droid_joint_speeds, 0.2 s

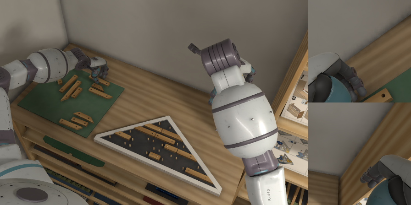R joints 108 16 -61 88 60 -107 60, 716 60 568, 0 0 -100, 100 0 0, 119, tips 21 -14 152, 30 130 154, 6 130 155. L joints 86 78 -100 69 81 -31 23, 653 802 34, 0 1 -100, -93 -38 0, 29, tips 21 -33 153, 34 -82 155, 9 -83 154. Torso joints 555. Base. Camera 54 -342 1391, 41 48 -78, 78 -62 3

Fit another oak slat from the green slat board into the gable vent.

[0.00, 0.00, 0.00, 0.00, 0.00, 0.00, 0.00, 0.00, 0.000, 0.000, 0.000, 0.000, 0.000, 0.000, 0.000, 0.000, 0.000, -0.01, -0.04, 0.01, -0.06, 0.04, 0.00, -0.04, 0.76, 0.000, 0.000, 0.000, 0.000, 0.000, 0.000, 0.000, 0.000, 0.000, 0.000, 0.000, 0.000, 0.00]
